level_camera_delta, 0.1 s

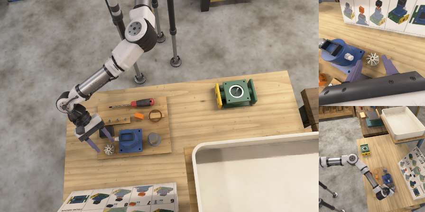R -313 942 177, 45 68 -58, -79 0 -62, 56. Base. Camera 995, -9 94 33, 100 9 0

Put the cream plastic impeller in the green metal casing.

R501503498 B500500500
